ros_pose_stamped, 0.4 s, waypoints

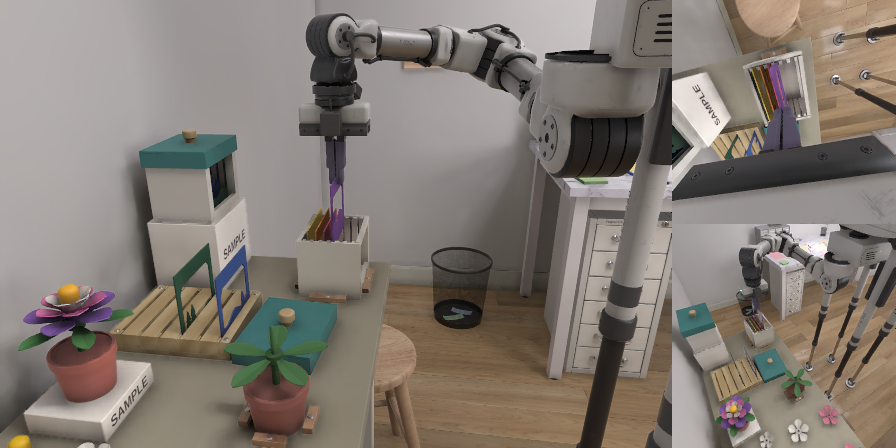R 610 -62 198, -1 1 -100, -99 -11 1, 1. Base. Camera 370 741 433, 27 -89 -36, -96 -28 -3
pose: {position: {x: 0.6096, y: -0.0617, z: 0.1980}, orientation: {x: 0.746, y: -0.666, z: -0.005, w: 0.000}}
gripper: {position: 0.0009}
base: {forward: 0.0000, left: 0.0000, turn_left: 0.000}

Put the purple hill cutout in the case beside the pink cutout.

pose: {position: {x: 0.6083, y: -0.0615, z: 0.1305}, orientation: {x: 0.746, y: -0.666, z: -0.006, w: 0.000}}
gripper: {position: 0.0000}
base: {forward: 0.0001, left: 0.0000, turn_left: 0.000}
